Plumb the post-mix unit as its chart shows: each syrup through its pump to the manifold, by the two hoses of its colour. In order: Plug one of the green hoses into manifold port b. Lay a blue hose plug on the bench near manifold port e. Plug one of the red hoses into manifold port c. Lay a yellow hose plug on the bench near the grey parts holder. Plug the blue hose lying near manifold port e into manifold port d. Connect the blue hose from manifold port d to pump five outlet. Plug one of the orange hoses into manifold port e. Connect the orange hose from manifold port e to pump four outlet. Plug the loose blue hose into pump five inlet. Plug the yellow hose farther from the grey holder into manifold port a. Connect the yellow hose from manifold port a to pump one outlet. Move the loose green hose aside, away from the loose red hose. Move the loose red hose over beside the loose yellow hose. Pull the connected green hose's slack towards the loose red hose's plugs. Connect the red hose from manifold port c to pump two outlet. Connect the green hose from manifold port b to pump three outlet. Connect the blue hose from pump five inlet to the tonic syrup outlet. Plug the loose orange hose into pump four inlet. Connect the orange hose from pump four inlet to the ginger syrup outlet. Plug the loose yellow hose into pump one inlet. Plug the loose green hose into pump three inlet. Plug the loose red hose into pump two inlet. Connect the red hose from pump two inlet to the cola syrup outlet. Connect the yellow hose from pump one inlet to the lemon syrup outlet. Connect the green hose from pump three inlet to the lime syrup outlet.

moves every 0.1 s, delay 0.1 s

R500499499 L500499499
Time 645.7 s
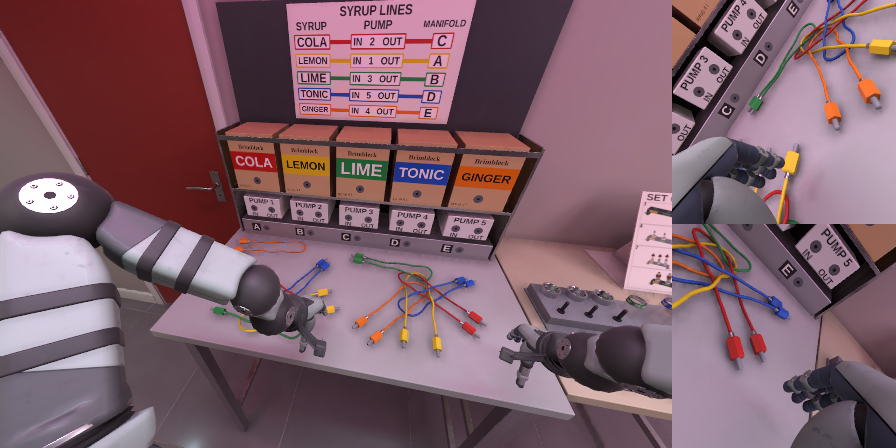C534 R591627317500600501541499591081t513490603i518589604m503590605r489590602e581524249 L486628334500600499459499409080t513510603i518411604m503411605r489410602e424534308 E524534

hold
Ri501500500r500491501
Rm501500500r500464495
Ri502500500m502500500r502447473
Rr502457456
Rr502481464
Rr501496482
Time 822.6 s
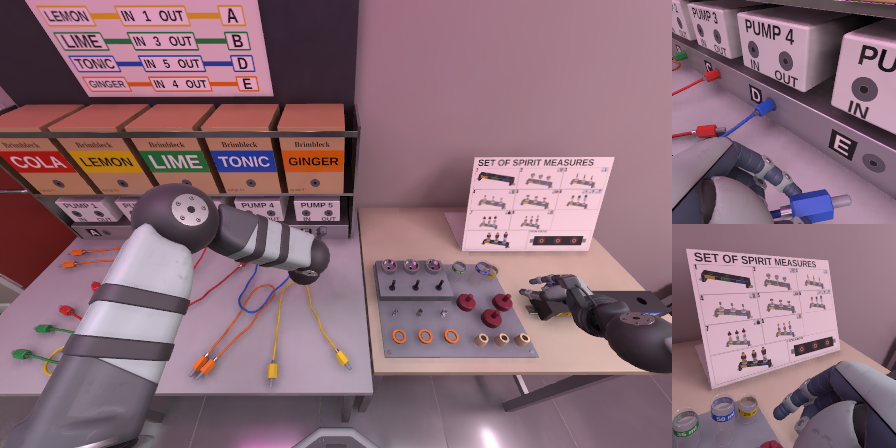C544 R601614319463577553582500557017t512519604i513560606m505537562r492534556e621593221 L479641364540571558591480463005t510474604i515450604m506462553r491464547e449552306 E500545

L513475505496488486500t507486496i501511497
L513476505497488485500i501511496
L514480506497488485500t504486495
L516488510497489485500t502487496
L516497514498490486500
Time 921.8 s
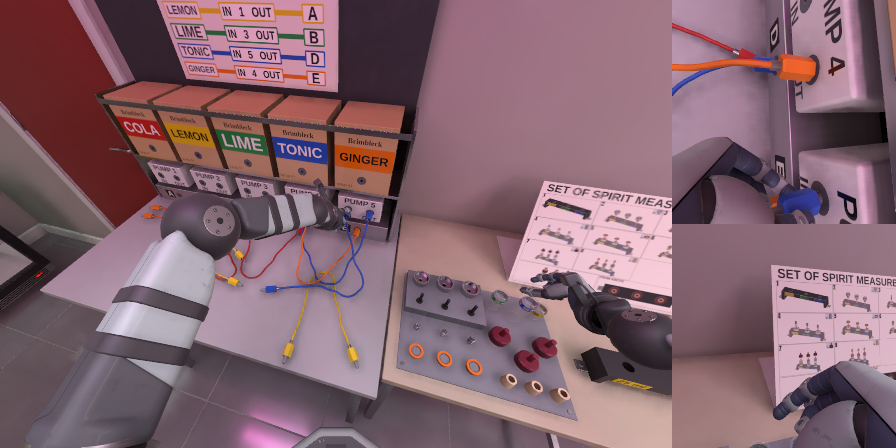C544 R602614320464577553583500556017t513519605i513559605m506536562r492534556e621593222 L507630392567528568548413488004t514471605i512445606m505463560r492466553e454557307 E500545

Lt500488496i503518495m500500499
Lt501487495i503519494
Lt501486495i503521493
L501495501t501485494i504522492m500500499r500499499
L500496501
Lt501483493i504524491
L500497502
L500497503t502481492i505526490m500500499
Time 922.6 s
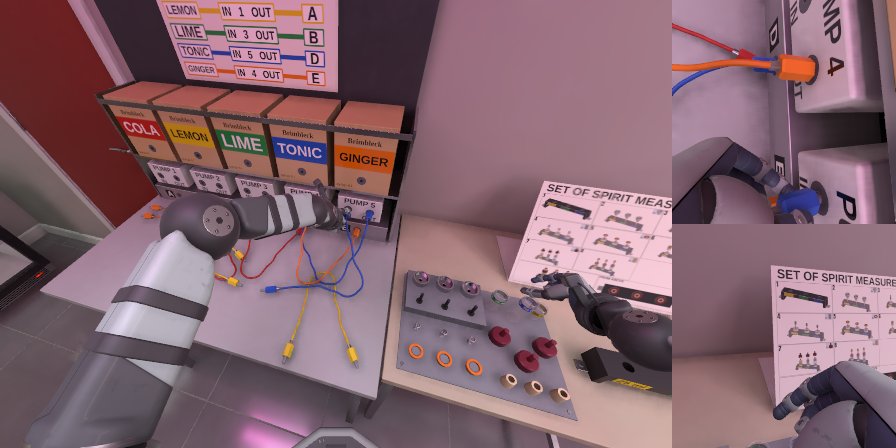C544 R602613320464577553583500556017t513519605i513559605m506536562r492534556e621594222 L507629392568527569548413488003t513470604i512445606m506463558r492465552e454557307 E500545

Lt502480491r500500499
L500497504t502479491i505527489
Lt502478490i505528488
Lt503477489i506529487
Lt503476489i506530487m500500499
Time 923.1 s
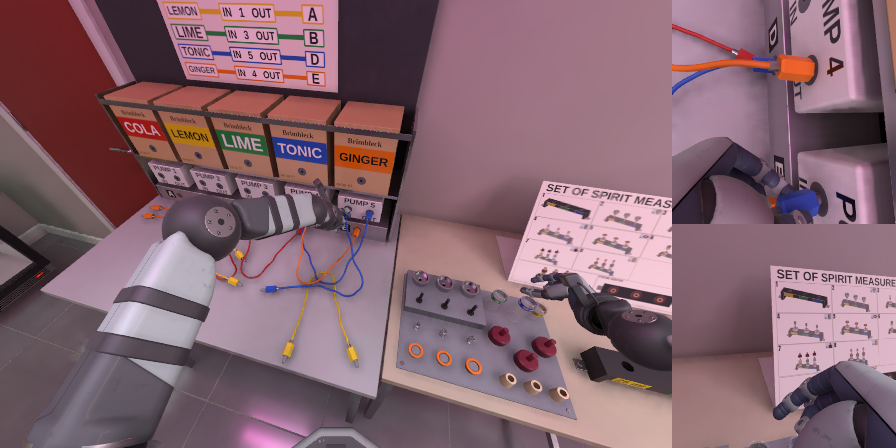C544 R602613320464577553583500556017t513519605i513559605m506536562r492534556e621594223 L507630393568527568548413487003t513470604i512445606m506463557r492465551e454558308 E500545

L500496503t503475488i506531486
Lt503474487i506532485r500500499
L499497503t503473487i506532484
L499498504t504472486i507533483
Lt504471485i507534482m500500499
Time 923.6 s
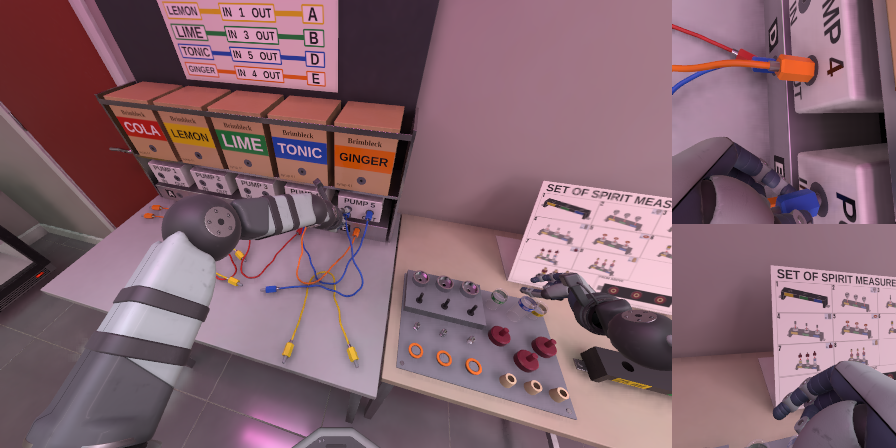C544 R602613320464577553583500556017t513519605i513559605m506536562r492534556e621593223 L507630393568527568548413487003t513470604i513446606m506463557r492465550e454558308 E500545

L499498505
L499498506t504469483i507535481r500500499
Lt505468482i508536480
hold
Lt506466481i508537478
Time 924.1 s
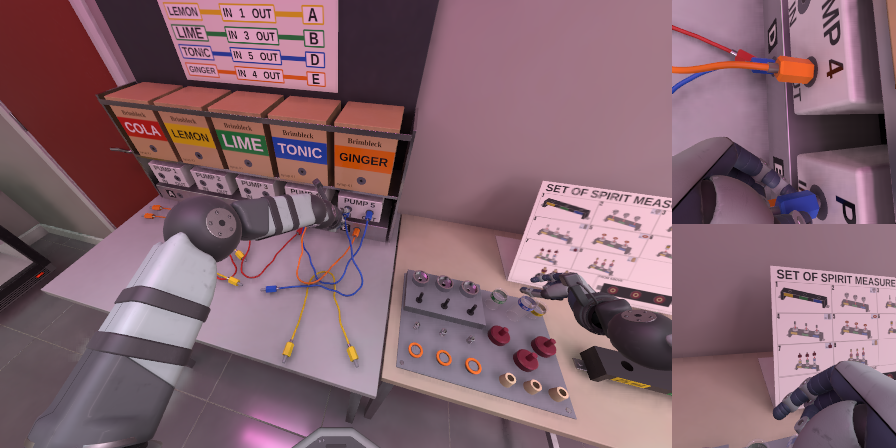C544 R602613320464577553583500556017t513519605i513559605m506536562r492534556e621593223 L506630394568527568547413487003t512470604i513446606m506463556r492465550e454558309 E500545

hold
Lt506465480i508539477m500500499r500500499
Lt507464479i509539476
L500498505t507463478i509540475
Lt507463477i509541474
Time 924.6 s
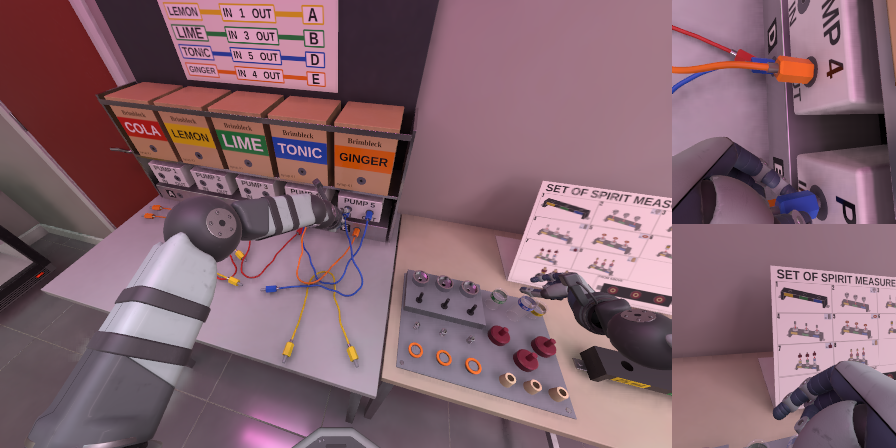C544 R602613320464577553583500556017t513519605i513559605m506536562r492534556e621593223 L506630394568527568547413487003t512470604i513446606m506463555r492464549e454558309 E500545

L500497506t507462476i509541473m500499499
Lt508461475i510542472r500500499
L501497507
Lt508460474i510543470
Lt509460473i511544469
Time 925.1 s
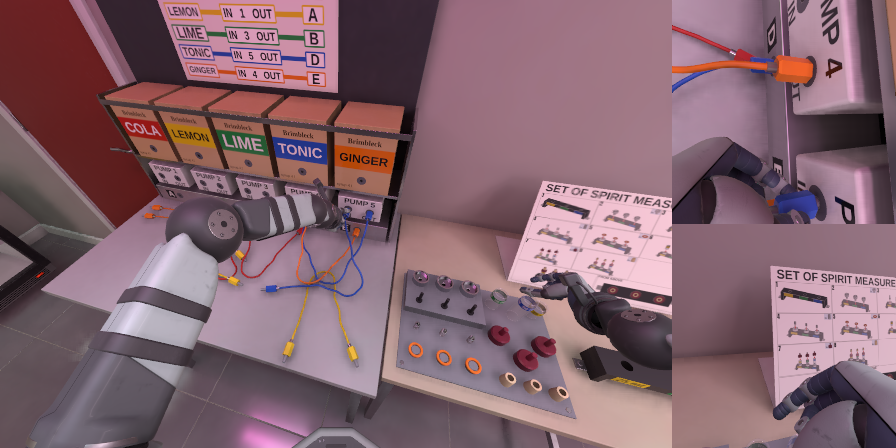C544 R602613320464577553583500556017t513519605i513559605m506536562r492534556e621593224 L507630395568527568548413487003t510469603i512446606m506462554r491464548e455559309 E500545

Lt509460472i511545468
Lt509459471i511546467m500500499r500500499
hold
Lt510459470i512547465
hold
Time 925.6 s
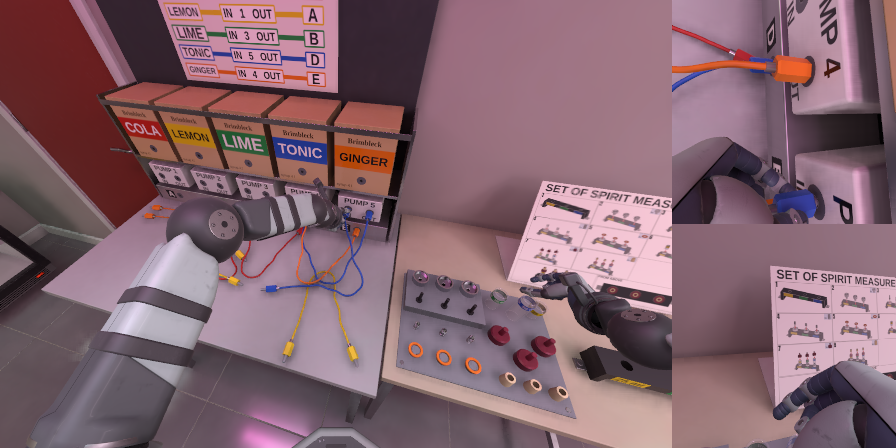C544 R602613320464577553583500556017t513519605i513559605m506536562r492534556e621593224 L507630395568527568547413487002t510468603i512444606m506462553r491464548e455559309 E500545

L500498505
L499500502
L499501498t509461472i510545470
L498503495t506475487i507534484m500501503r500501502
L498503494t503499499i502510497m500502506r500502505
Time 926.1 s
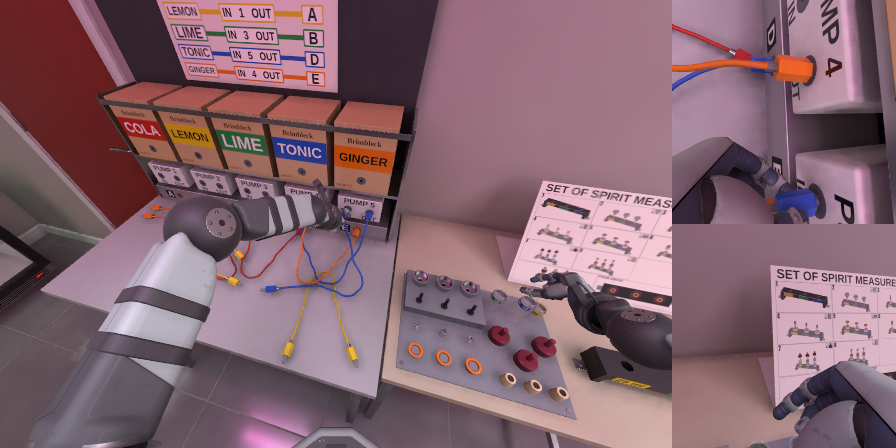C544 R602614320464577553583500556017t513519605i513559605m506536562r492534556e621593223 L506630394568526569547413487002t511468603i513444605m506462553r491464548e454558308 E500545

Lt501511501i500497500m500501506r500502507
L499501495t501511501i500494500r500501506
L498500494t500510500i499493500r500500505
L497500494t500505500i500497500m500500502r500500504
L497500493t500501500m499500503
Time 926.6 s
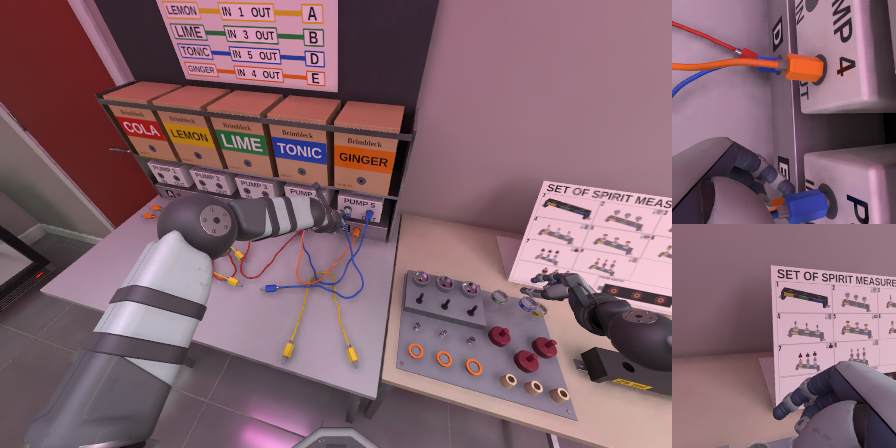C544 R602613320464577553583500556017t513519605i513559605m506536562r492534556e621594222 L506631391568526569547413487017t513482604i513440605m506464560r492466556e453557308 E500545

L497500493t500499500i500501500
L497500494r500499500
Lt500499500r500500499
L498499498r500500498
hold
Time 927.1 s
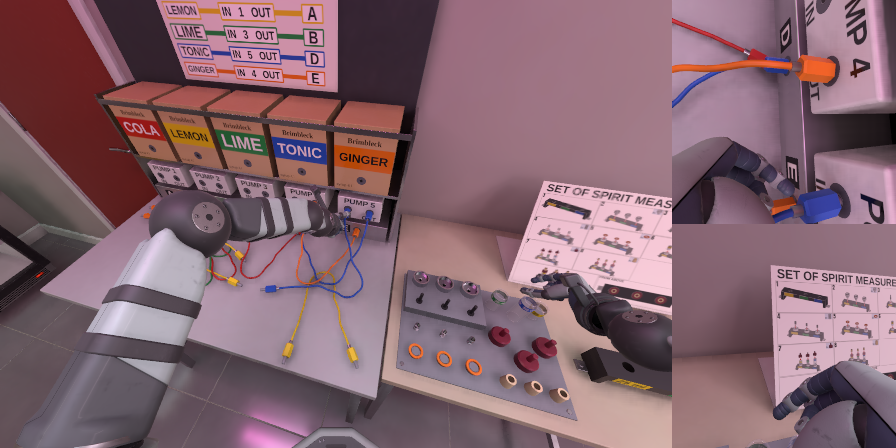C544 R602613320464577553583500556017t513519605i513559605m506536562r492534556e621593222 L505631389568526569547413487016t513481604i513440605m505464562r492466557e451556307 E500545

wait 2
L500499499501501501500t500499500
Lt500496500i500504500
L499499499
Lt500496500i500504500
Lt500497500i500504500
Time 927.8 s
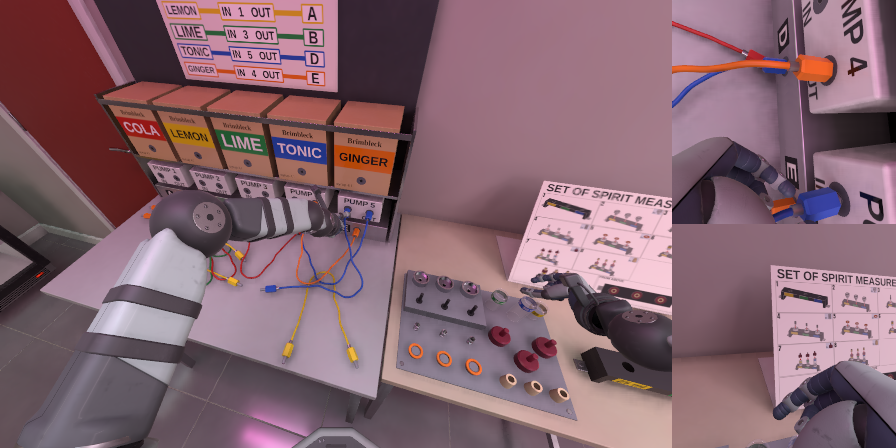C544 R602613320464577553583500556017t513519605i513559605m506536562r492534556e621594222 L505631389568526568548413486012t513478604i513443605m505464562r492466556e452556307 E500545

Lt500497500i500504500
Lt500497500i500504500
Lt499497500i500505500
Lt499502500i500505500
Lt499500500i500502500
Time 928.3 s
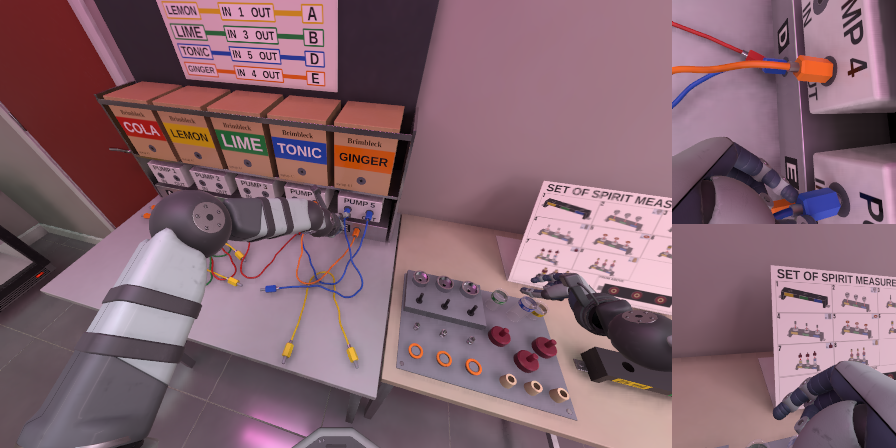C544 R602613320464577553583500556017t513519605i513559605m506536562r492534556e621593222 L505631389568526568548413486006t513475604i513448605m505464562r492466556e451556307 E500545

Lt501492498i501506498m500500499r500500499
L500498501i501507497m500500498r500500498
L501496502r500500498
L502495503m500500498r500500498
L502494505
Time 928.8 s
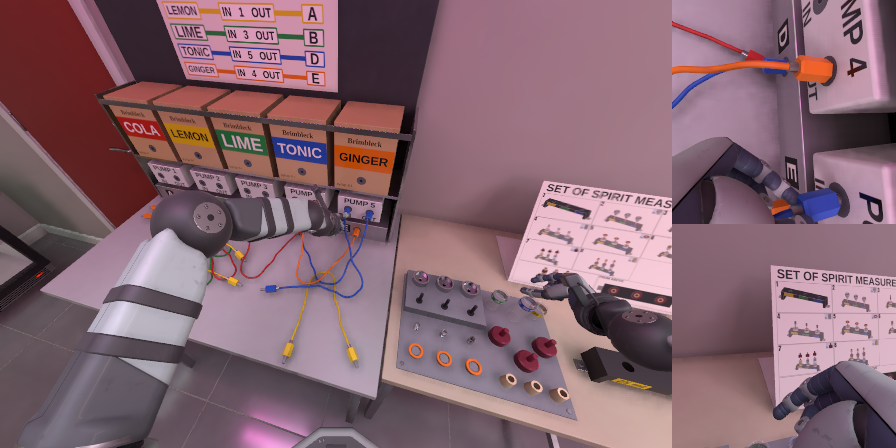C544 R602613320464577553583500556017t513519605i513559605m506536562r492534556e621594222 L505631389568527568548413486004t512473604i513450605m505463561r492466555e452556307 E500545

L503494507i501507498
L504494508
L504494508i502510497
L504494507t505494499i502512496
L504493508t506494499i502514496
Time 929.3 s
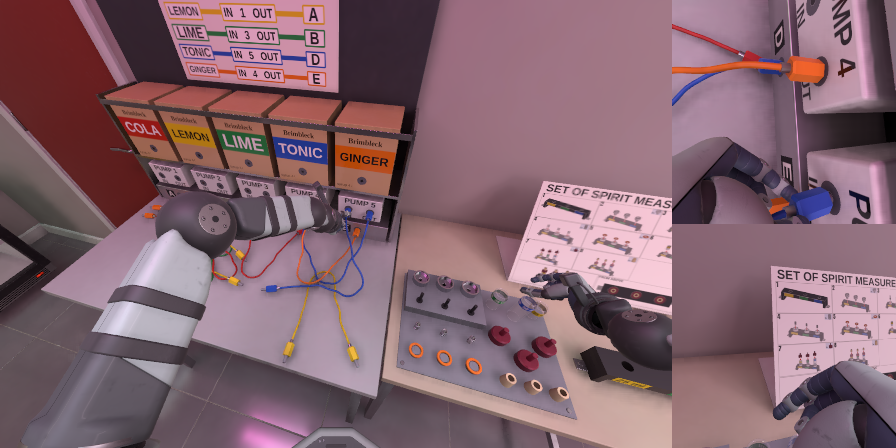C544 R602613320464577553583500556017t513519605i513559605m506536562r492534556e621593223 L506630391568527568548414486004t509472603i513447606m505463560r492466553e454556308 E500545

L504493507t506492498i503516495r500499499
L503494503501500499500t502491497i503518494m500500499
Lt501488496i503517494
hold
Lt501486496i503519494
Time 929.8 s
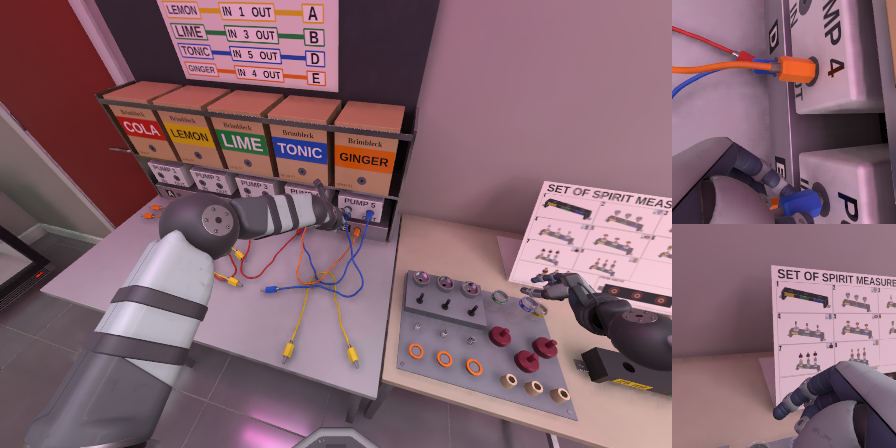C544 R602613320464577553583500556017t513519605i513559605m506536562r492534556e621594222 L507629392568528568548413487004t513472604i513446606m505463559r492465552e454557307 E500545

Lt502486495i504521493m500500499
L502495501t502485494i504522492r500500499
L501496502
L500496503t501484493i502525490
L500497504t502482493i503526490m500500499
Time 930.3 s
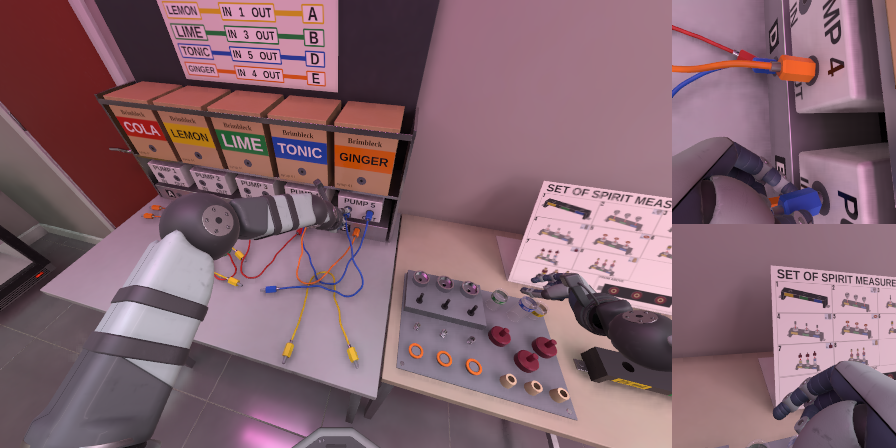C544 R602613320464577553583500556017t513519605i513559605m506536562r492534556e621594222 L507630392568527568548413487003t513470603i514445606m505463558r492465551e454557307 E500545

hold
L501496505t502480492i503527489
Lt503479491i505528488r500500499
Lt503478490i505529487
Lt504477490
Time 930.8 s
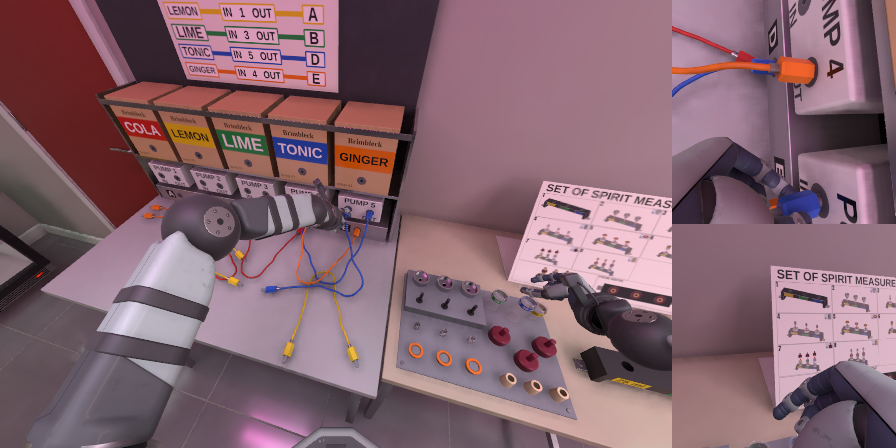C544 R602613320464577553583500556017t513519605i513559605m506536562r492534556e621594223 L506630393568527568548413487003t512471603i512446606m505463557r492465551e454558308 E500545

Lt504476489i506530486m500500499
Lt504475489i506531485
Lt504474488i506532484
Lt505473487i507533483r500500499
Lt505472486i507534482
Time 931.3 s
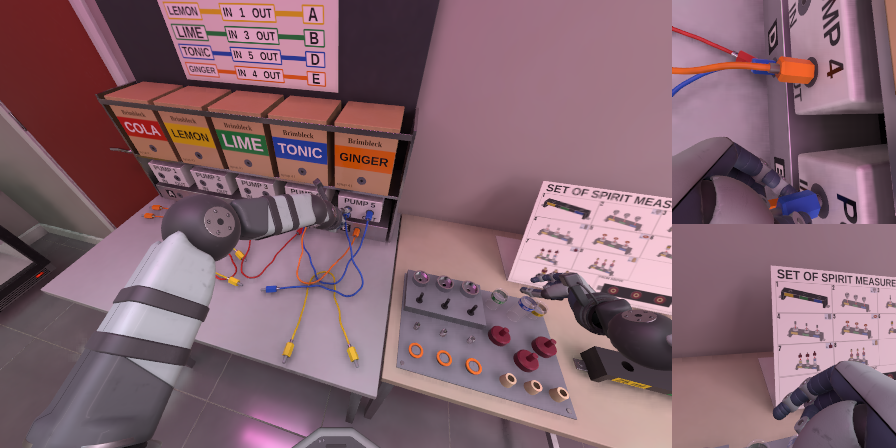C544 R602613320464577553583500556017t513519605i513559605m506536562r492534556e621593223 L506630393568527568548413487003t511471604i513446606m505463556r492465550e454558308 E500545

hold
Lt505470485i507535481m500500499
L501497504t506469484i508536480
L500498504t506468483i508537479
L500498505t506467482i508538478r500499499
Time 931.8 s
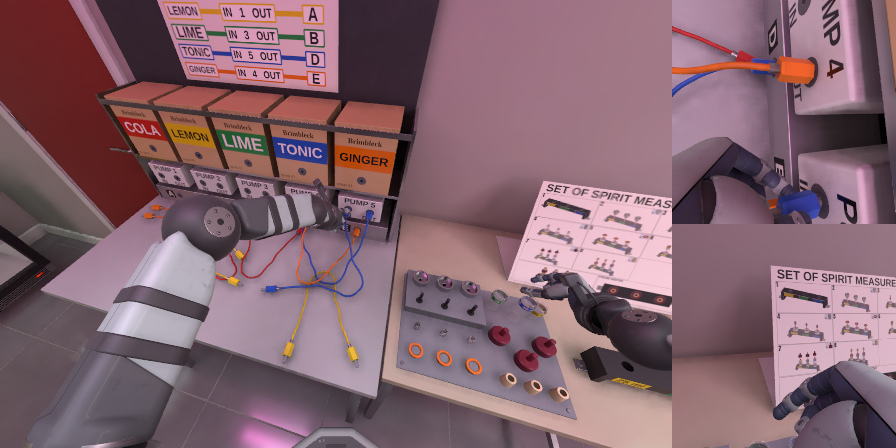C544 R602613320464577553583500556017t513519605i513559605m506536562r492534556e621593223 L506630393568527568548413487003t512470604i513446606m505463556r492465549e454558308 E500545

L501497506t506467481i509539477
L501497506t507466480i509540476m500499499
hold
Lt507465479i509541474
Lt508464478i510542473
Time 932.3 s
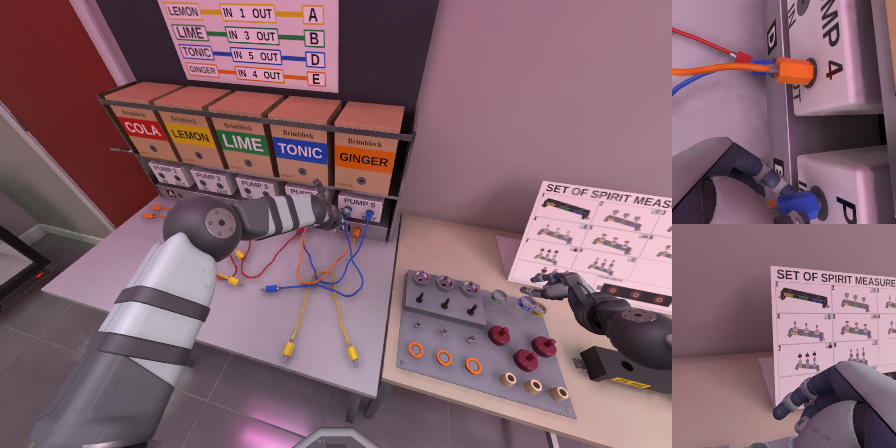C544 R602613320464577553583500556017t513519605i513559605m506536562r492534556e621593223 L506630394568527568548413487003t510470603i512446606m505462555r491464549e454558309 E500545

Lt508464477i510543472
Lt508463476i510543471m500500499r500500499
Lt509462476i511544470
Lt509462475i511545469
hold
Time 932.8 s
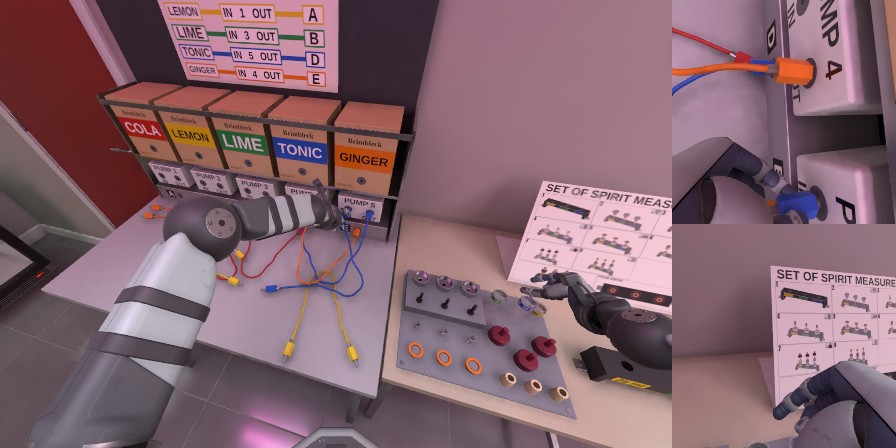C544 R602613320464577553583500556017t513519605i513559605m506536562r492534556e621593223 L506630394568527568548413487002t510469603i512445606m505462554r491464548e454558309 E500545

L502496505t509461473i511546467
L502496506t510461472i512547466
L502495506t510461472i512548465m500500499
L502495506
L502496507
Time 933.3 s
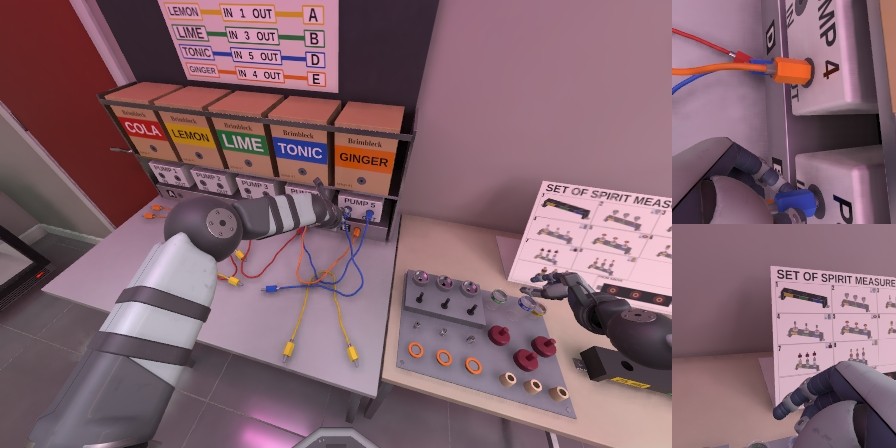C544 R602613320464577553583500556017t513519605i513559605m506536562r492534556e621593224 L507629394568527568548413487001t510466602i512443606m505462553r491464548e455558309 E500545

hold
hold
hold
hold
L501499503
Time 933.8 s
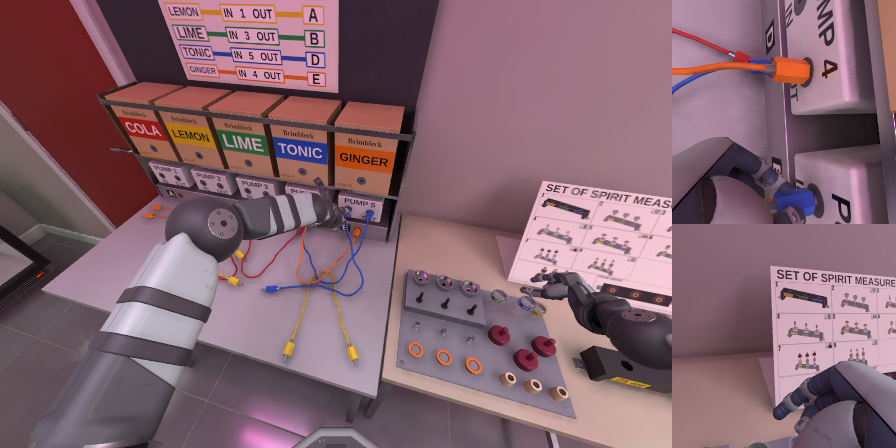C544 R602613320464577553583500556017t513519605i513559605m506536562r492534556e621593224 L507629395568527568548413487001t510466602i512442606m505462553r491464548e455559309 E500545

L500501500t509464474i512549467r500500499
L499503497t507472484i509542477m500500502r500500501
L498505494t503494498i503520494m500500505r500501504
Lt502512502i501500499m500501508r500502506
L499502496t501512501i500495500r500502506
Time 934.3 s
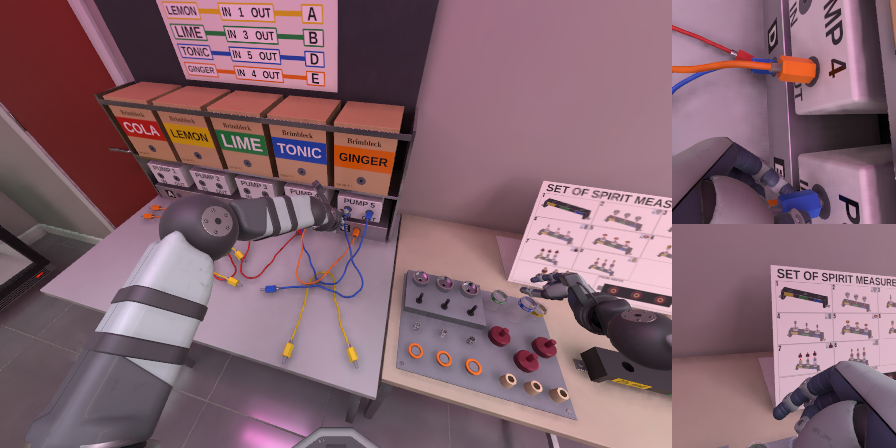C544 R602614320464577553583500556017t513519605i513559605m506536562r492534556e621593222 L506630392568526569548413486004t512471604i513446605m505463556r491465550e453558308 E500545

L498500495t501510500i500493500m500500504r500501504
L498499494t500506500m500500502
L497500493t500501500i500499500r500500502
L496500493m500500501
L497500494i500501500
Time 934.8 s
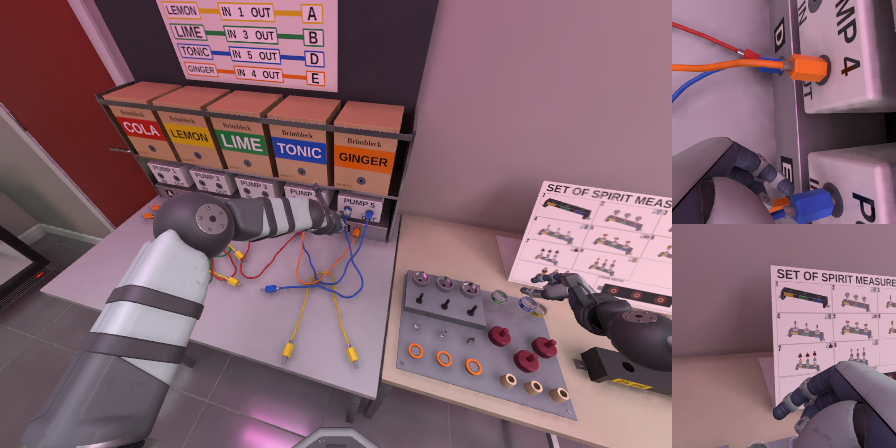C544 R602613320464577553583500556017t513519605i513559605m506536562r492534556e621594222 L505631390568526568548413486017t513482604i513440605m505463562r492466556e452557307 E500545

L498499496r500500499
L498499497
hold
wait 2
L500500499
L500500500500499500500i500501500
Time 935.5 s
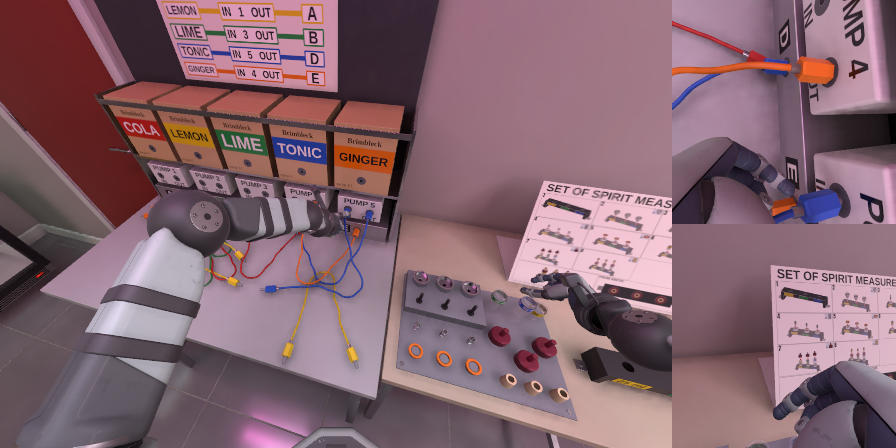C544 R602613320464577553583500556017t513519605i513559605m506536562r492534556e621594222 L505631389568526569548413486016t513481604i513440605m505463562r492466555e451556307 E500545

Lt500496500i500504500
Li500504500
Li500504500
Lt500497500i500504500
Lt499497500i500504500
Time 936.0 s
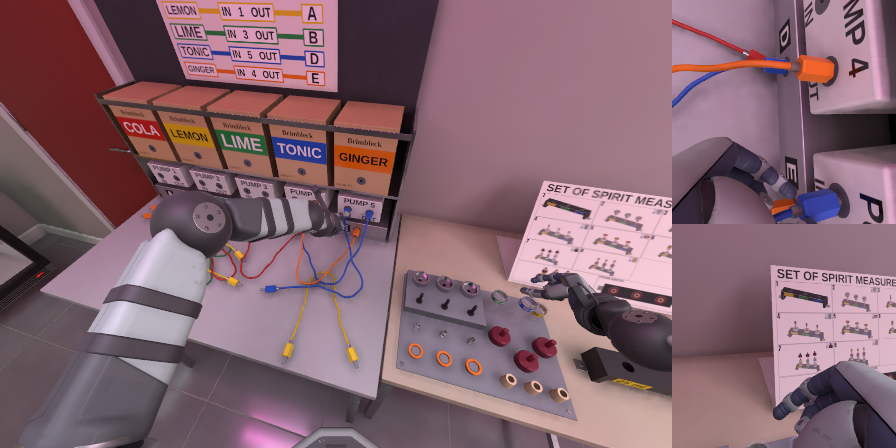C544 R602613320464577553583500556017t513519605i513559605m506536562r492534556e621594222 L505631389567526569548413486011t513477604i513444605m505463562r492466555e451556307 E500545

Lt499497500i500505500
Lt499497500i500505500
Lt500502500i500505500
Lt501493498i501507497
Li501506497m500500499r500500499
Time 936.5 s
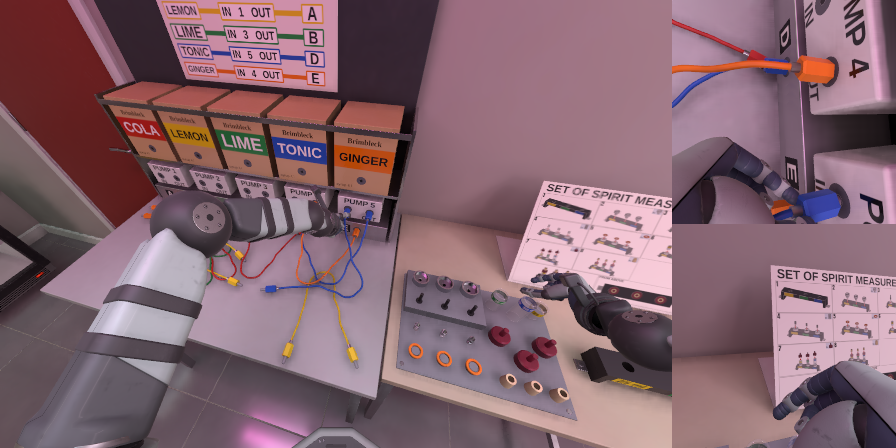C544 R602613320464577553583500556017t513519605i513559605m506536562r492534556e621594222 L505631389567526569548413486006t512476604i513449606m505463562r492466555e452556307 E500545

L500498500t501490498i501506498m500500498r500500498
L501497502t501492498
L502496504
L503495505t502494499i501507498
L504494507
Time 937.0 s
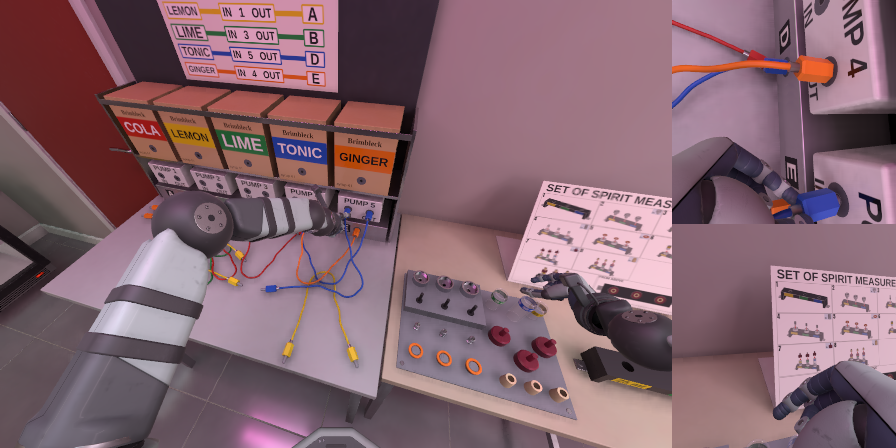C544 R602613320464577553583500556017t513519605i513559605m506536562r492534556e621594223 L505631390567527569548413487003t512473604i513450605m505463560r492466554e452556308 E500545

L504494508
L504494509
L504494508t505494499i502512497m500500499r500499499
L504494508501500499500t505493499i502514496
L504494504t502490497
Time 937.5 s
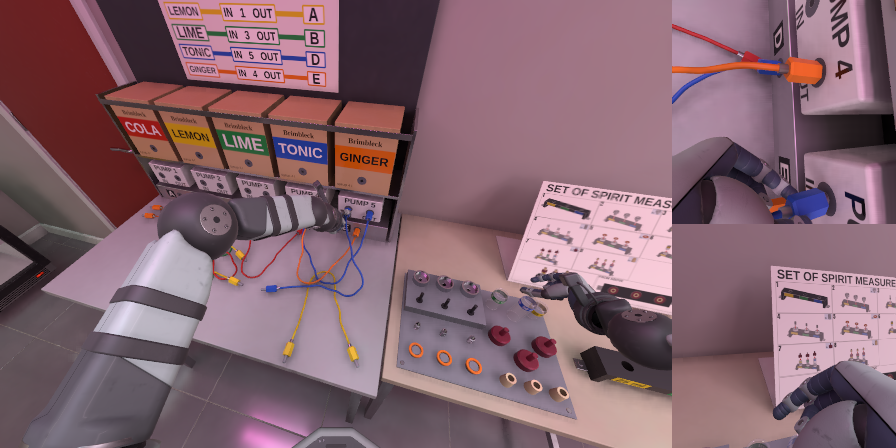C544 R602613320464577553583500556017t513519605i513559605m506536562r492534556e621593223 L506630392567527569548413487005t512473604i512446606m505463560r492466553e454557308 E500545

L503493502t501489497i503517495m500500499
Lt501488496i503518494
Lt502487496i504520493r500500499
Lt502487495i504522492m500500499
Lt502486495i504523492
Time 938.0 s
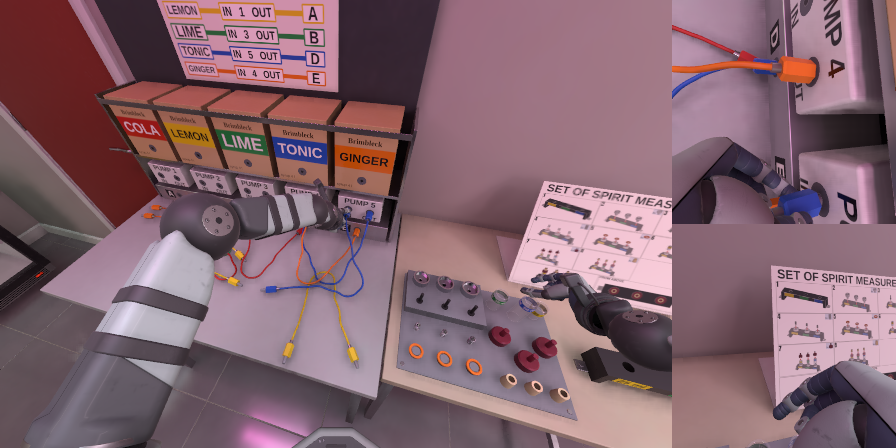C544 R602613320464577553583500556017t513519605i513559605m506536562r492534556e621594222 L507629392567528569548413488004t512471604i512445607m505463559r492465553e454557307 E500545

L501496501t502485494i503524491
L500498499t502484494i502525490
L499500497t502485495i500524491
L498503495t501494498i502513496m500500501r500500501
L498504494t501504500i501500498m500500502r500501503
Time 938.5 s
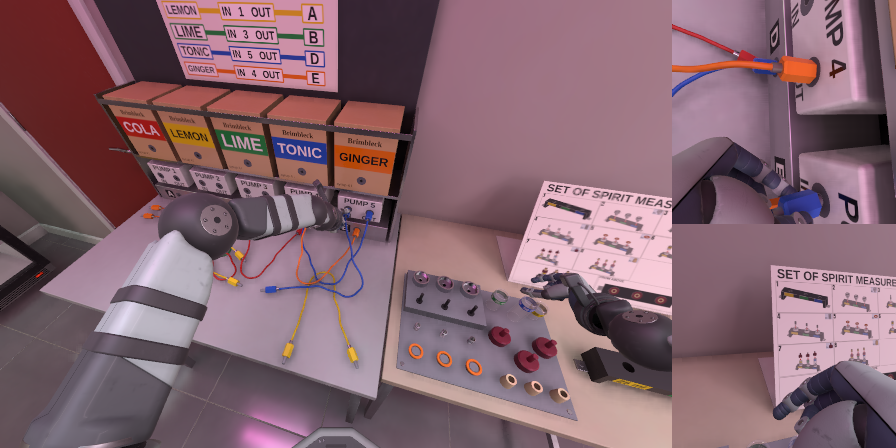C544 R602613320464577553583500556017t513519605i513559605m506536562r492534556e621594222 L506630392567527569548413487004t512471604i512446606m505463558r492465552e453557307 E500545

Lt500508500i500494499r500501504
L498501495t499508500m500500502
L497500495i499494500m500500502
L497500494t500502500i500498500
L496500492
